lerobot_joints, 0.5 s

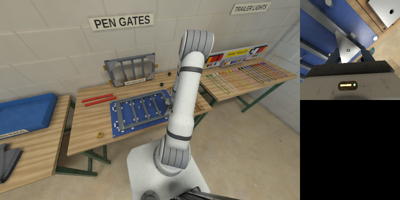R joints 30 36 131 -1 13 16, 393 -194 47, 0 0 -100, -70 -71 0, 69. Torso joints 599. Base. Camera -4 126 776, 60 -20 -78, -31 -95 0
{"j1.pos": 30.1, "j2.pos": 35.9, "j3.pos": 131.1, "j4.pos": -0.9, "j5.pos": 13.1, "j6.pos": 15.6, "grip.pos": 62, "t1.pos": 598.5, "forward.pos": 0.0, "left.pos": 0.0, "turn_left.pos": 0.0}

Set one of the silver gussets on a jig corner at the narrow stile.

{"j1.pos": 30.1, "j2.pos": 37.2, "j3.pos": 130.9, "j4.pos": -0.8, "j5.pos": 12.0, "j6.pos": 15.5, "grip.pos": 53, "t1.pos": 598.6, "forward.pos": -0.2, "left.pos": 0.0, "turn_left.pos": 0.0}
